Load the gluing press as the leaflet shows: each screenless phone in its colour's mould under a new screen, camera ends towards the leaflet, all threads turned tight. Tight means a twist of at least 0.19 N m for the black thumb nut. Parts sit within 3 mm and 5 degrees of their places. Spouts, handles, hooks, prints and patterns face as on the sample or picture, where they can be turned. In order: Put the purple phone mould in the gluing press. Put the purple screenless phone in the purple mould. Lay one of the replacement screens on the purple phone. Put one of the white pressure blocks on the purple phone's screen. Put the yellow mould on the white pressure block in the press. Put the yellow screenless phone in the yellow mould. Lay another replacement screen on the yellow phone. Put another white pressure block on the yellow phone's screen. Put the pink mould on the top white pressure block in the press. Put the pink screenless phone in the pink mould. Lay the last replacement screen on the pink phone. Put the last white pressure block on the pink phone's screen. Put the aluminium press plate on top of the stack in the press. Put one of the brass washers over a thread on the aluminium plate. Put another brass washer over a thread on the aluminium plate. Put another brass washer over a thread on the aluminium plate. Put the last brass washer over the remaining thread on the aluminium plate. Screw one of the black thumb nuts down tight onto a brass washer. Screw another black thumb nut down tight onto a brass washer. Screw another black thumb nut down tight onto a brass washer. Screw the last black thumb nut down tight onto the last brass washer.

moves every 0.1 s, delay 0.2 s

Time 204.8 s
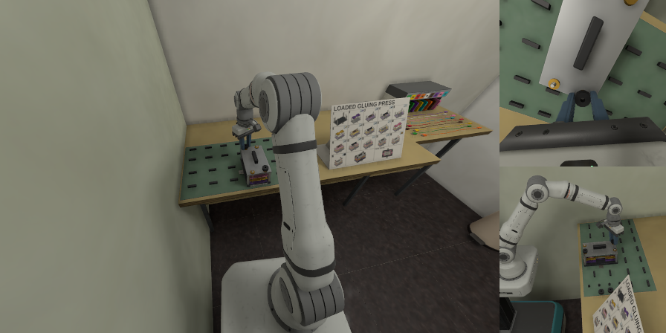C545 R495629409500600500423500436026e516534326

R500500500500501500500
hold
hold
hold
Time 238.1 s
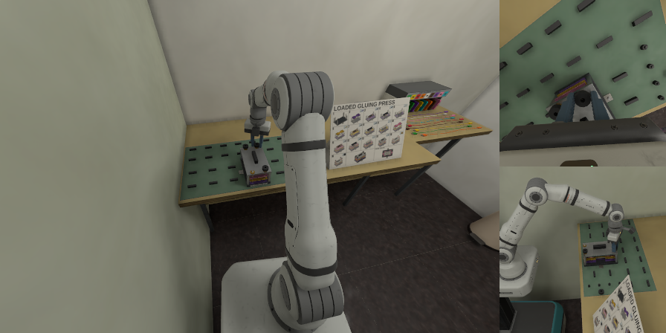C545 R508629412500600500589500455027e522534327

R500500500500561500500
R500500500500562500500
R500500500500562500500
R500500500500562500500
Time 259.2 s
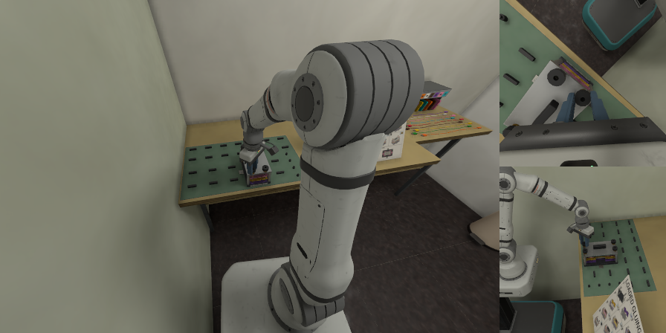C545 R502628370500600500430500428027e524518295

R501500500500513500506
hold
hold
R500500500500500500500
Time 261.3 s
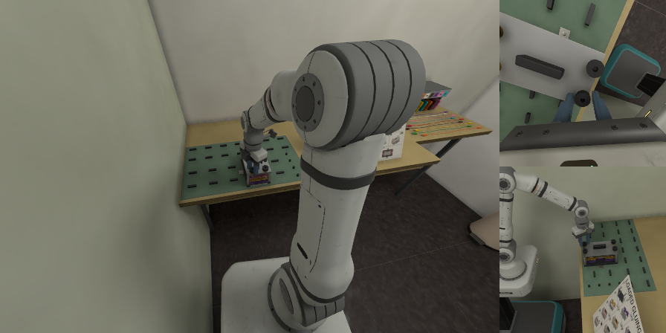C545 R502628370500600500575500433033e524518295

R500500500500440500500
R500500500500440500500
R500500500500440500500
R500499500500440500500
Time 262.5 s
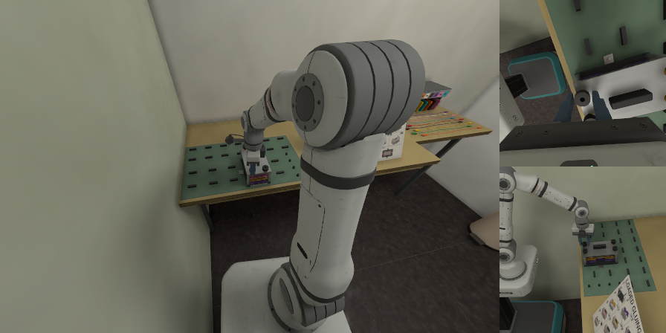C545 R502628370500600500480500598033e524518295

R500500500501440500500
R500499500501440500500
R500500500500440500500
R500500500500443500500
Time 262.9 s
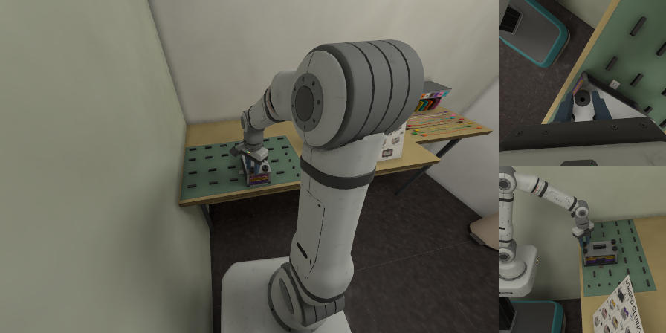C545 R502628370500600500414500551033e524518295

R500500500500456500500
R500499500500472500500
R500499500500487500500
R500500500
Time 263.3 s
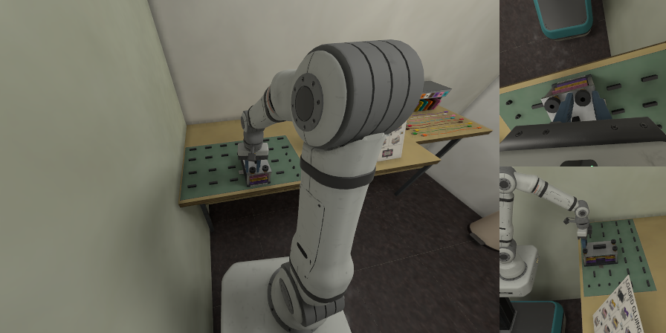C545 R502628370500600500401500489033e524518295

hold
R500500500500500500482
R500500500
hold
hold
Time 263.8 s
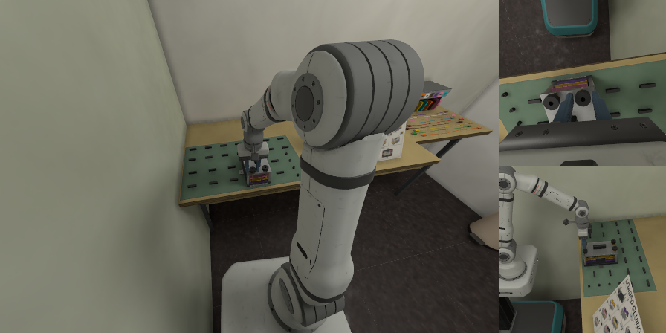C545 R502628370500600500401500487033e524518295

hold
hold
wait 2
R500500500500523500500
R500500500500546500500
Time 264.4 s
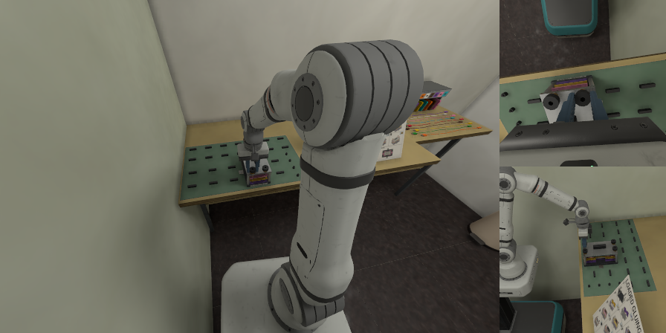C545 R502628370500600500401500487026e524518295

R500500500500559500500
R500500500500560500500
R500500500500560500500
R500500500500560500500
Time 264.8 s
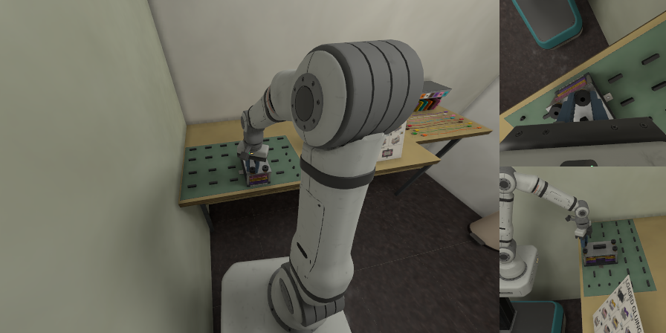C545 R502628370500600500411500546026e524518295

R500500500500560500500
R500500500500560500500
R500500500500559500500
R500500500500559500500
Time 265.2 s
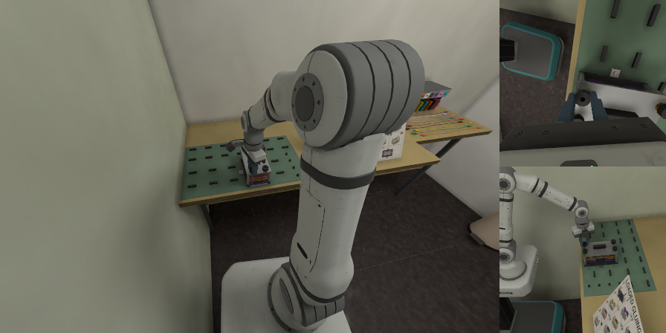C545 R502628370500600500475500597026e524518295

R500500501500560500500
R500500501500560500500
R500500501500560500500
R500500501500560500500
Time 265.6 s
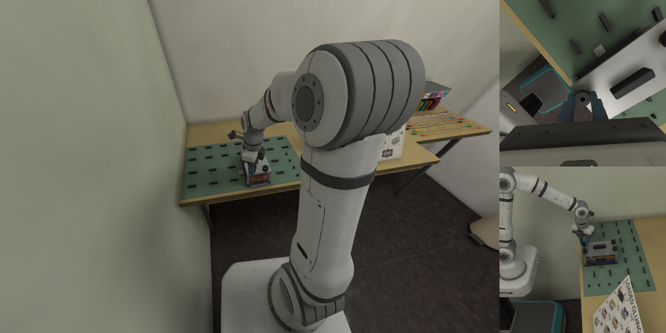C545 R502628370500600500555500584026e524518295

R500500501500560500500
R500500501500560501500
R500500501500560501500
R500500501500560501500
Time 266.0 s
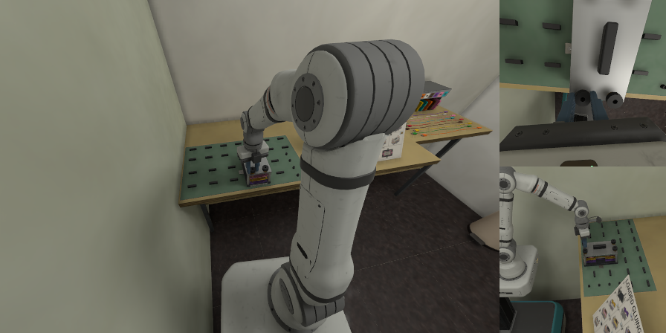C545 R502628370501600500599499516026e524518295

R500500501500560501500
R501499501500560501500
R501499501500560501500
R501499501500560500500
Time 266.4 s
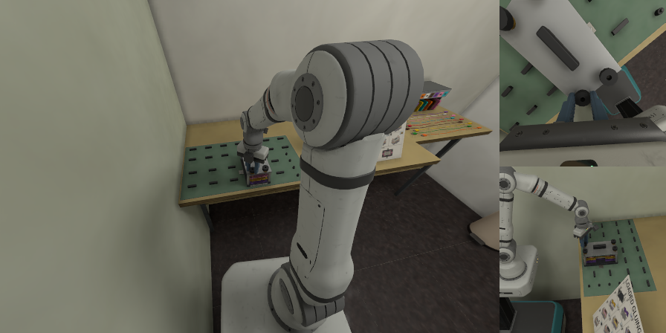C545 R502628370501600500578499437026e524518295

R501499501500560500500
R501499501500560500500
R501499501500560500500
R501499501500560500500
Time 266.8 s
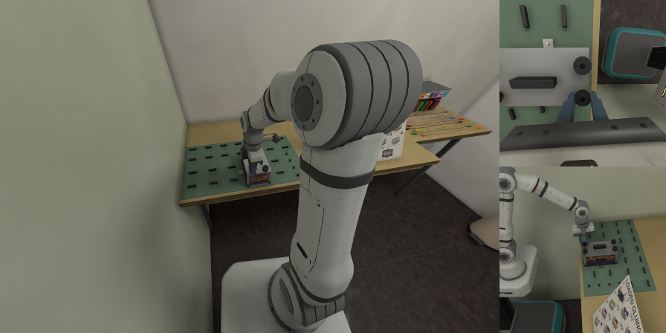C545 R502628370500600500506499400025e524518295

R501499500500560500500
R501499500500557500500
R501499500500544500500
R501499500500528500510
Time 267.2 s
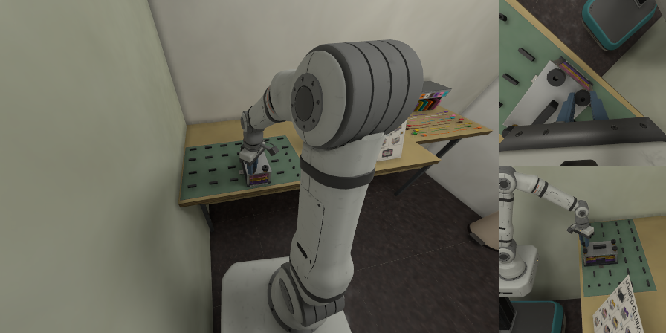C545 R502628370500600500430500428025e524518295

R501499500500514500507
hold
R500500500
hold
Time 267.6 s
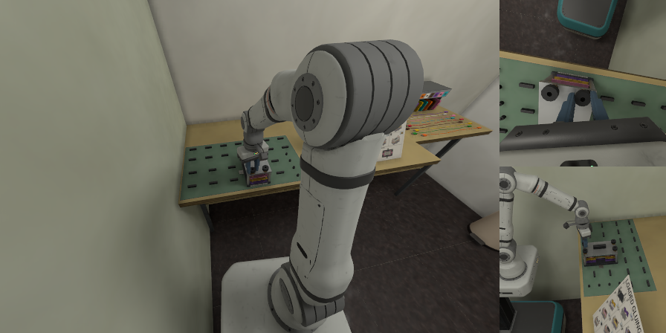C545 R502628370500600500409500458035e524518295

hold
hold
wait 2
R500500500500477500500
R500500500500454500500
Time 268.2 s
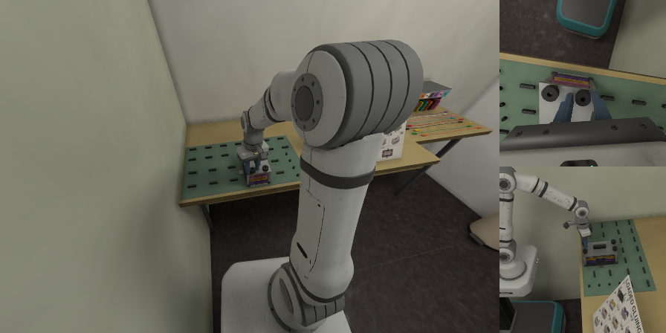C545 R502628370500600500410500457032e524518295

R500500500500441500500
R500500500500440500500
R500499500500440500500
R500499500500440500500
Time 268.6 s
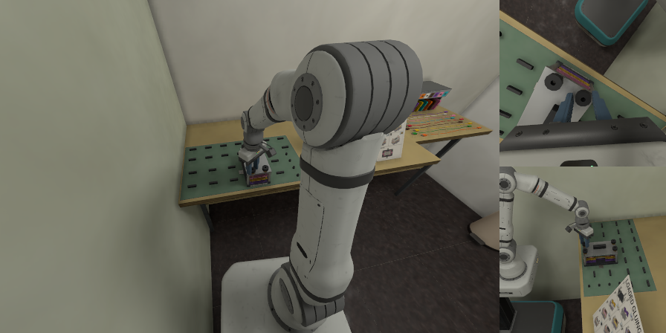C545 R502628370500600500450500413032e524518295

R500500500500440500500
R500500499500441500500
R500500499500441500500
R500500500500440500500
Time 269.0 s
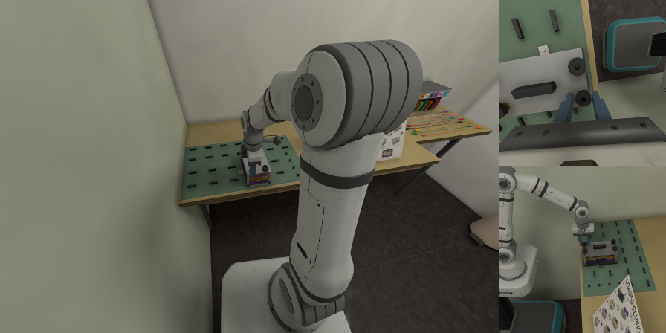C545 R502628370500600500541500409032e524518295

R500500500500440500500
R500500500500440500500
R500499500500440500500
R500499500500440500500
